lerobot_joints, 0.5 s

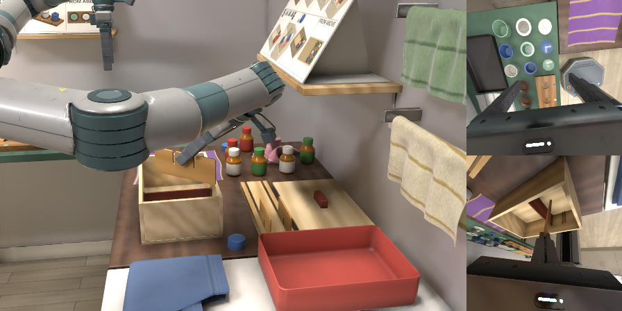R joints 85 38 -84 82 -49 97 -94, 555 -152 163, -55 45 -70, -63 -78 -1, 3. L joints 6 100 16 125 111 -102 38, 371 482 272, 0 0 -100, 0 -100 0, 128. Torso joints 629. Base. Camera 476 -1122 532, 18 92 -35, 98 -19 0
{"right_j1.pos": 85.0, "right_j2.pos": 38.0, "right_j3.pos": -84.1, "right_j4.pos": 81.8, "right_j5.pos": -49.2, "right_j6.pos": 96.5, "right_j7.pos": -94.3, "right_grip.pos": 2, "left_j1.pos": 6.4, "left_j2.pos": 100.2, "left_j3.pos": 15.8, "left_j4.pos": 125.2, "left_j5.pos": 111.4, "left_j6.pos": -101.7, "left_j7.pos": 38.4, "left_grip.pos": 100, "t1.pos": 629.4, "forward.pos": 0.0, "left.pos": 0.0, "turn_left.pos": 0.0}

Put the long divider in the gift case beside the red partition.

{"right_j1.pos": 86.7, "right_j2.pos": 31.4, "right_j3.pos": -86.9, "right_j4.pos": 76.7, "right_j5.pos": -51.4, "right_j6.pos": 109.1, "right_j7.pos": -109.9, "right_grip.pos": 0, "left_j1.pos": 6.5, "left_j2.pos": 99.9, "left_j3.pos": 15.6, "left_j4.pos": 125.3, "left_j5.pos": 111.3, "left_j6.pos": -101.7, "left_j7.pos": 38.4, "left_grip.pos": 100, "t1.pos": 630.9, "forward.pos": 0.0, "left.pos": 0.0, "turn_left.pos": 0.0}
